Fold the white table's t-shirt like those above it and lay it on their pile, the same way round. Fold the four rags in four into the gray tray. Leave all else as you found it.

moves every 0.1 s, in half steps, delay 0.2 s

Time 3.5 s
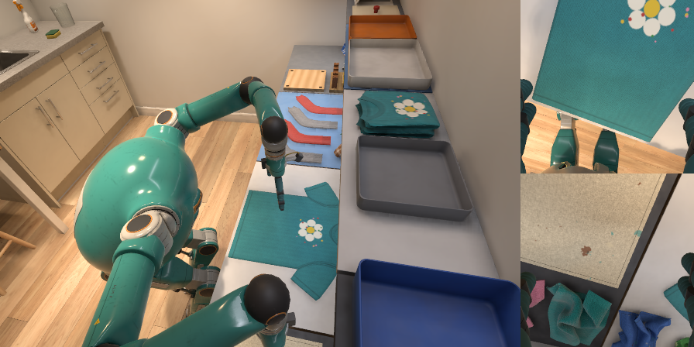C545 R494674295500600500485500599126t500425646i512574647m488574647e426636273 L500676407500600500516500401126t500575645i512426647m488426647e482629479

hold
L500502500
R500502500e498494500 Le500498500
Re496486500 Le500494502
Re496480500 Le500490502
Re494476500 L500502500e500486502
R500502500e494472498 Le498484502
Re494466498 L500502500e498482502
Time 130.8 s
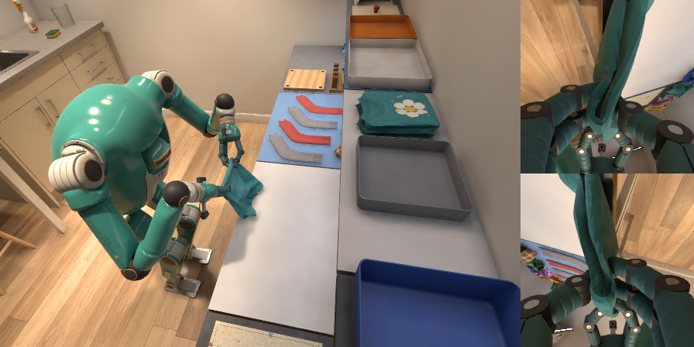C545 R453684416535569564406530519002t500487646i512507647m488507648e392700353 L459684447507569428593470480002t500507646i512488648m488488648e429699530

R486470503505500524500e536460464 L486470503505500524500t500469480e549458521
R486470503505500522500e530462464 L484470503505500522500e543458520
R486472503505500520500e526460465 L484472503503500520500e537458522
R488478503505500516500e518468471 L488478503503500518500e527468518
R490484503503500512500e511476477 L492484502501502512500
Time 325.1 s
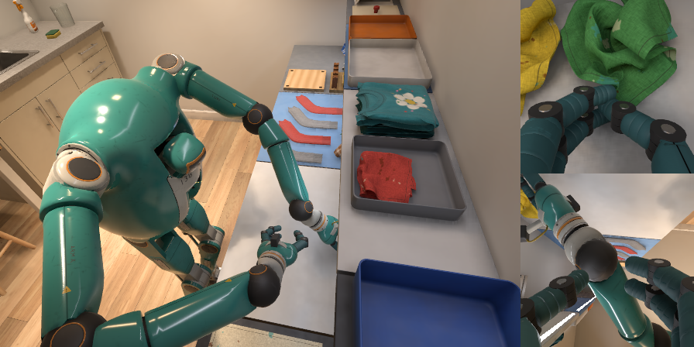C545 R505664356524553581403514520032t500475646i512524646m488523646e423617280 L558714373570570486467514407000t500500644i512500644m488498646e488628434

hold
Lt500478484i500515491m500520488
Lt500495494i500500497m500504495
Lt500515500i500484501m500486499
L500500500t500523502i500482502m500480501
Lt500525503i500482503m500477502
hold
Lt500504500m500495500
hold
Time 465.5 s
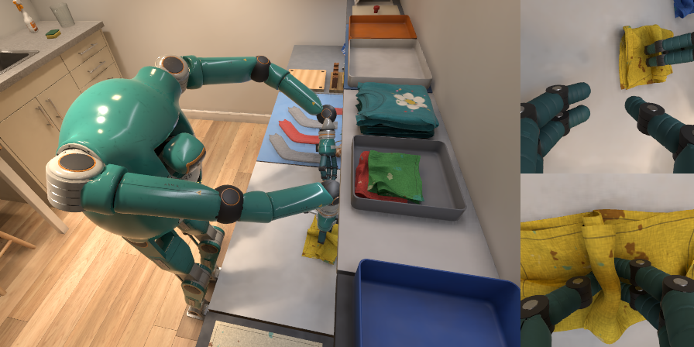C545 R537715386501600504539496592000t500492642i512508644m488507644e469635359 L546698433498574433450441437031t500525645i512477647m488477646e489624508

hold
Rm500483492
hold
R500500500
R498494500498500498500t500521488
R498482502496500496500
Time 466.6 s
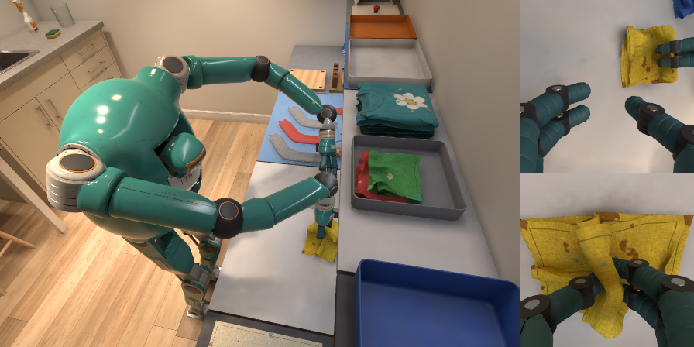C545 R536708387507600500538497592000t500493642i512506644m488506644e469635349 L546697433498574433450441437031t500525645i512477647m488477646e489623508

R482442503497496490500
R480446505498496492500
R480448505498494492500
R484452503496490492500
R486458503494484494500
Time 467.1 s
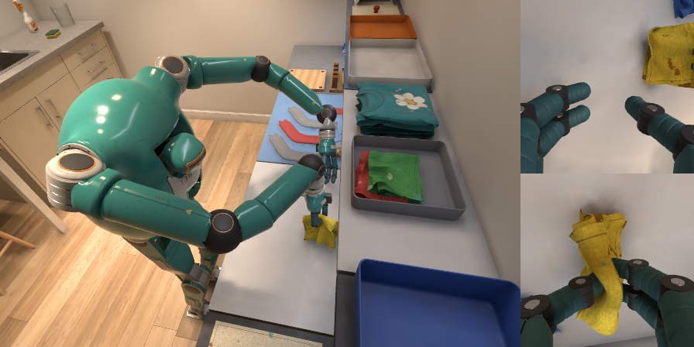C545 R531693387517598497535497594000t500493642i512506644m488506644e469629336 L546697433498574433450441437031t500525645i512477647m488477646e489624508

R486464503492480498500
R486466503492476498500
R486466503492472498500
R486468503492472500500
R488470501490474499500m500483491
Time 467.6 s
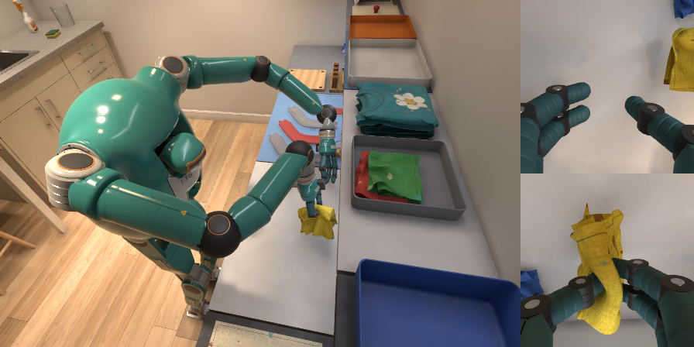C545 R528682388523597495517501598000t500493642i512506644m488506644e469624331 L546697433498574433450441437031t500525645i512477647m488477646e489624508

R488472501490474497500
R488472503492472498500
R488474503492472500500
R488474501492474500500
R488476501492474498500
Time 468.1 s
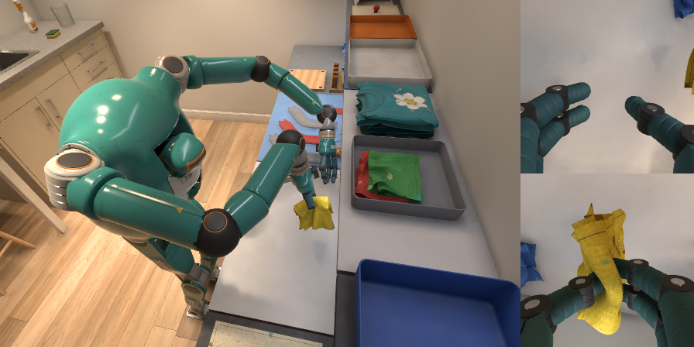C545 R524673389527596493489510599000t500493642i512506644m488506644e470617328 L546697433498574433450441437031t500525645i512477647m488477646e489624508

R488476501492474498500
R490474501490474497500e500472494
R490474503490472497500
R490474503492472500500
R492476502492474500500
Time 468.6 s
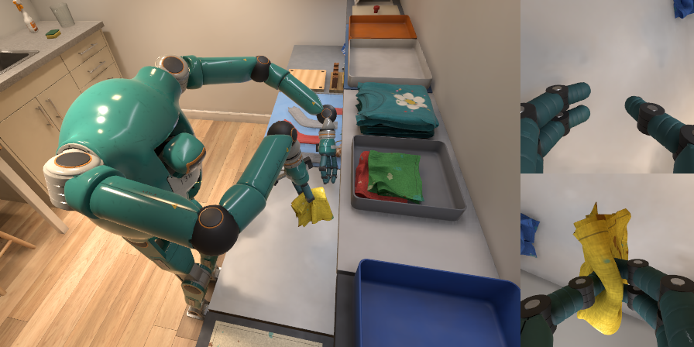C545 R521667389530595492468518593000t500493642i512506644m488506644e470613326 L546697433498574433450441437031t500525645i512477647m488477646e489624508

R492474500492474498500
R492474502492474496500
R492472502490474493500
R492472502490474493500
R492474502490474493500
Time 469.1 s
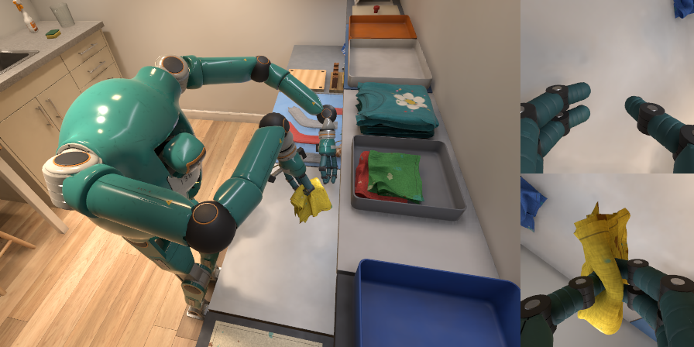C545 R519660389535594493446526580000t500493642i512506644m488506644e469607324 L546697433498574433450441437031t500525645i512477647m488477646e489624508

R492474502490474493500
R492474500490474493500
R492474500490474493500
R492472502490474493500
R494474502490474493500
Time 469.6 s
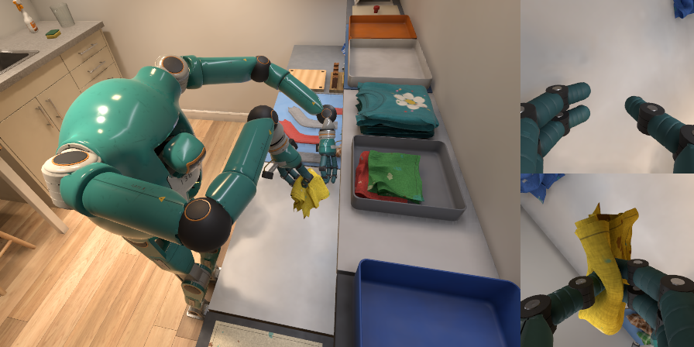C545 R517653390542591495431536562000t500493642i512506644m488506644e468602322 L546697433498574433450441437031t500525645i512477647m488477646e489624508

R494476502492476494500
R494474500492474494500
R494472500490474493500
R494474502490474493500
R494476502490476493500
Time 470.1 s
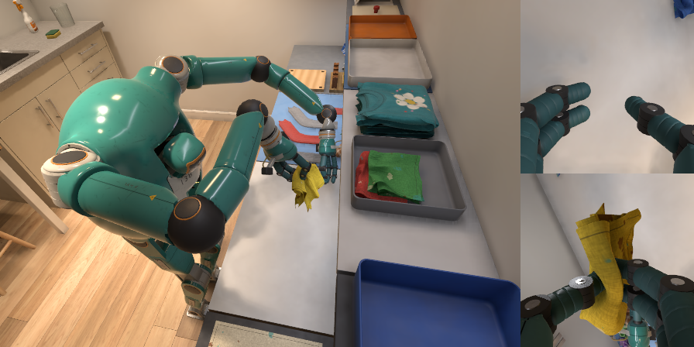C545 R515645390549587498421545541000t500493642i512506644m488506644e466597319 L546697433498574433450441437031t500525645i512477647m488477646e489624508

R496478500492478494500
R496480500492480496500
R498486498494486496500
R500492500496490498500
R500496500
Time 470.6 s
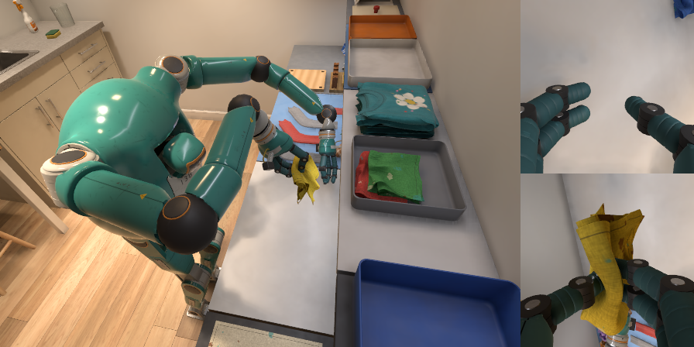C545 R514639390553585502417552520000t500493642i512506644m488506644e464593316 L546697433498574433450441437031t500525645i512477647m488477646e489624508

hold
hold
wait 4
R500492500500500498500
R498482500500500496500
R498470496498500494500
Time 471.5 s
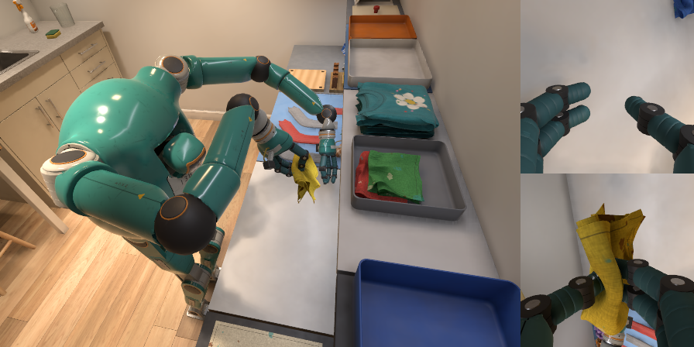C545 R514638390554584503417553517000t500493642i512506644m488506644e464592315 L546697433498574433450441437031t500525645i512477647m488477646e489624508

R500462494498500492500
R502454492498500492500
R502448492499500490500
R502446492497500490500
R503446490497500490500
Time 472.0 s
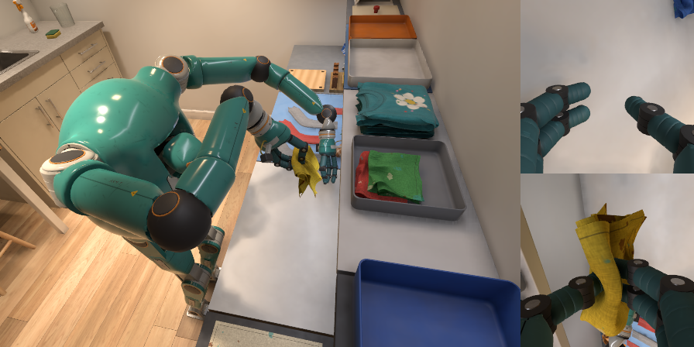C545 R514630389559581502420558516000t500493642i512506644m488506644e462588314 L546697433498574433450441437031t500525645i512477647m488477646e489624508

R505446490499500488500
R505448490499500488500
R505446488497500490500
R507446488497500490500
R509444488497500488500
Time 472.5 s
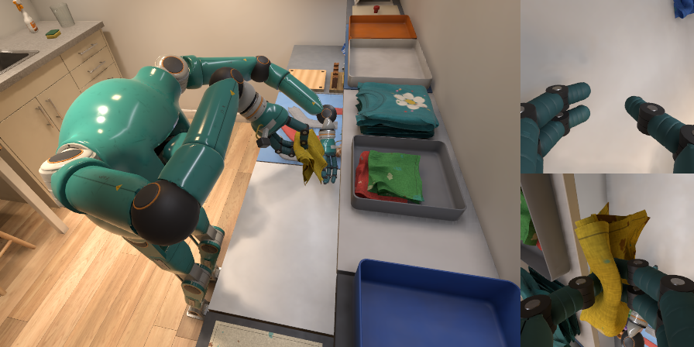C545 R516615386567574501426566515000t500493642i512506644m488506644e460581313 L546697433498574433450441437031t500525645i512477647m488477646e489624508

R511444487499500488500
R513444487499500488500
R515448487497500490500
R517452485497500490500
R519458485499500488500
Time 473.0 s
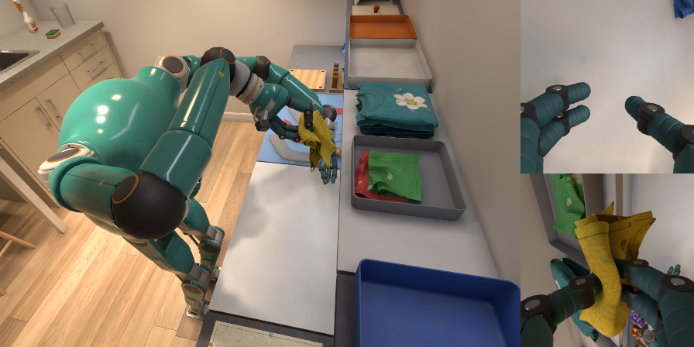C545 R518600383574567499434574513000t500493642i512506644m488506644e456575312 L546697433498574433450441437031t500525645i512477647m488477646e489624508

R523464483499500490500
R529468482498500492500e492488496
R535470480498500494500
R541472478498500494500
R545470477498500494500
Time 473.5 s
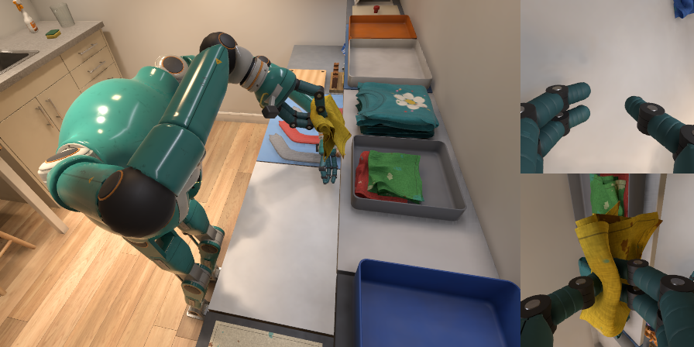C545 R525589379580560498441580512000t500493642i512506644m488506644e454571311 L546697433498574433450441437031t500525645i512477647m488477646e489624508

R549476477498500494500
R553484477498500494500
R553488479500500494500
R553494481500500494500
R551498485498500496500
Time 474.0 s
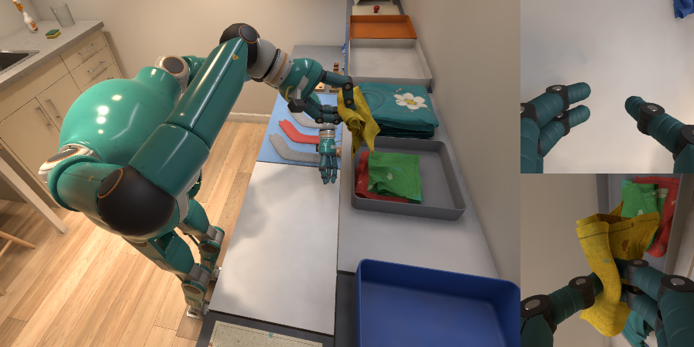C545 R537582373583556497444582511000t500493642i512506644m488506644e454571311 L546697433498574433450441437031t500525645i512477647m488477646e489624508

R553502485498500496500
R553502485
R555504485
R555504487500500498500
R553506487500500496500
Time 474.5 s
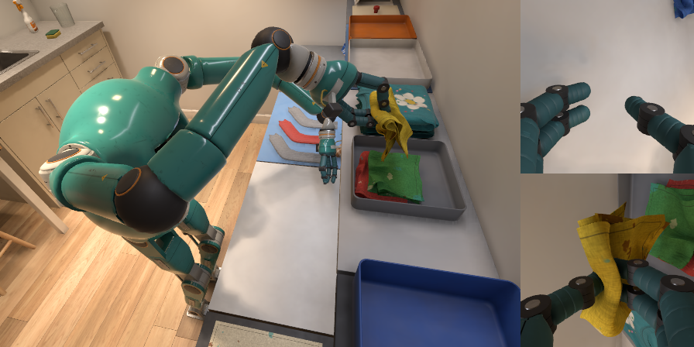C545 R553582368585553497447584510000t500493642i512506644m488506644e459575315 L546697433498574433450441437031t500525645i512477647m488477646e489624508

R551508487
R551510489498500496500
R549512489
R543518490
R534524494500500496500
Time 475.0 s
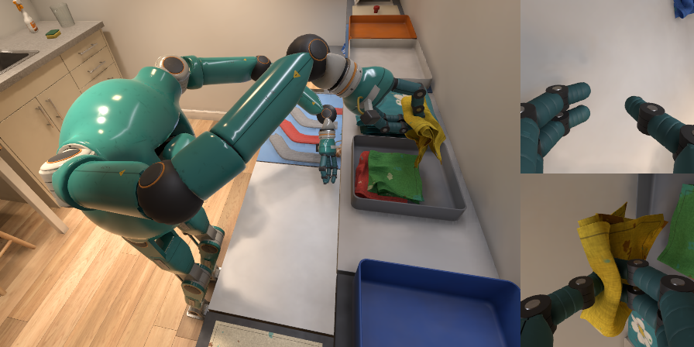C545 R566583365586551497449585510000t500493642i512506644m488506644e463577320 L546697433498574433450441437031t500525645i512477647m488477646e489624508

R524522495
R516516495
R508506498
hold
R500500500
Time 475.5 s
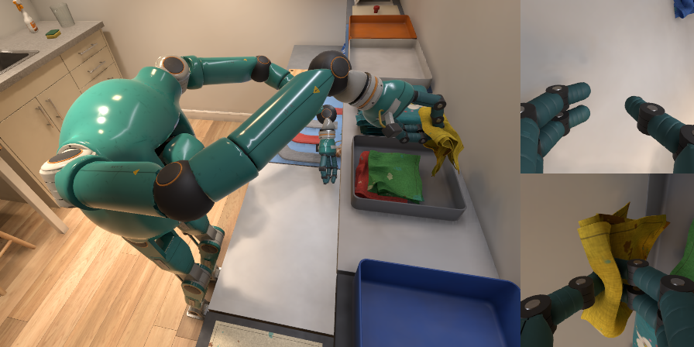C545 R575589363587550496451586510000t500493642i512506644m488506644e466581323 L546697433498574433450441437031t500525645i512477647m488477646e489624508

hold
hold
hold
hold
hold
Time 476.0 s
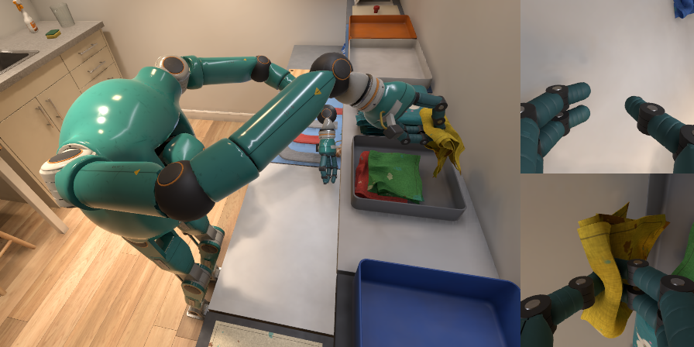C545 R575589363587550496451587510000t500493642i512506644m488506644e466581323 L546697433498574433450441437031t500525645i512477647m488477646e489624508

hold
hold
hold
R500506500
R502512500
R502520500
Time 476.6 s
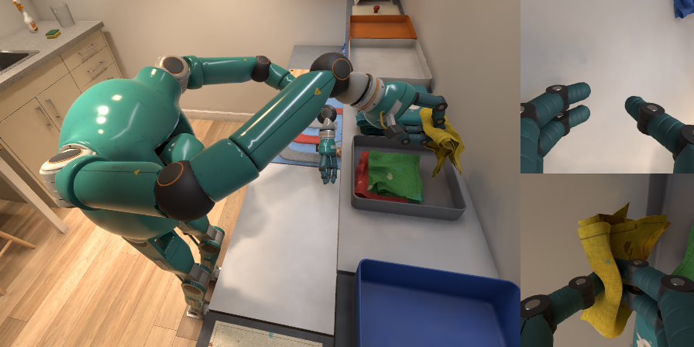C545 R575589363587550496451587510000t500493642i512506644m488506644e466581323 L546697433498574433450441437031t500525645i512477647m488477646e489624508

R502524500
R500530498
R498530500
R494530502500500504500e496504494
R486528503502500506500
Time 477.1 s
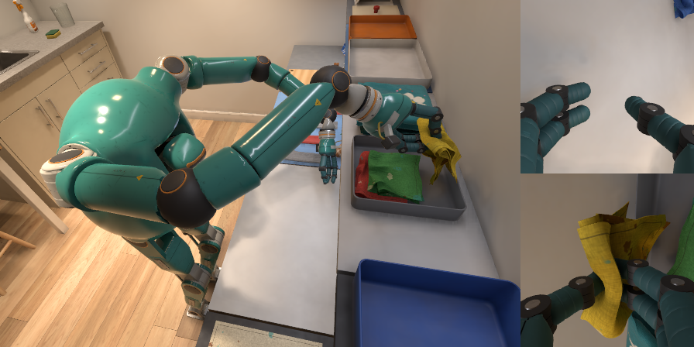C545 R575595363587550497451587510000t500493642i512506644m488506644e466584322 L546697433498574433450441437031t500525645i512477647m488477646e489624508

R480524505502500506500
R476528505502500508500
R474522506501500512500
R472520506503500516500
R472518506505500518500
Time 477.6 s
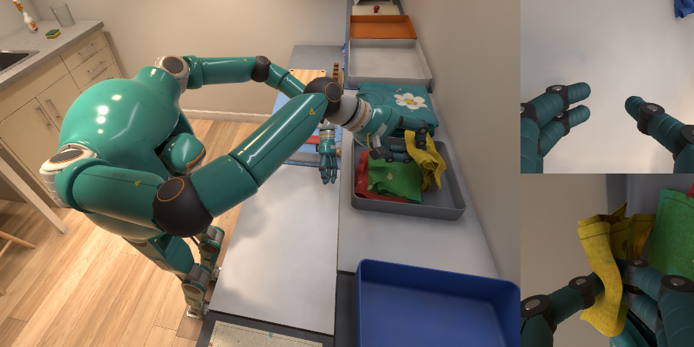C545 R570602364584555497446583511000t500493642i512506644m488506644e465586319 L546698433498574433450441437031t500525645i512477647m488477646e489624508

R474518506505500520500
R478514505503500520500
R482512505503500520500
R486510503505500520500
R488508503505500520500
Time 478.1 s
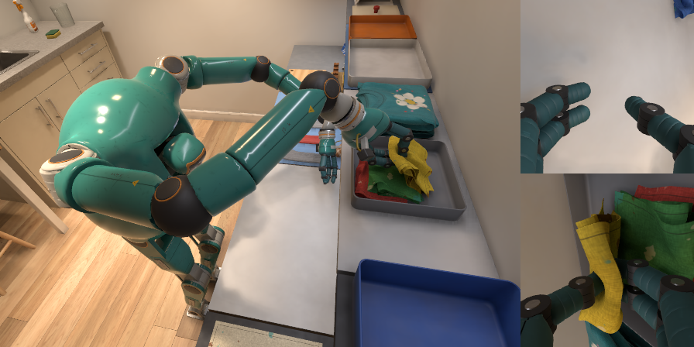C545 R563607365573569499432572514000t500493642i512506644m488506644e464585319 L546697433498574433450441437031t500525645i512477647m488477646e489624508

R490508503505500522500
R490508503505500522500
R494506500503500518500
R496502500503500516500
R498500500503500512500
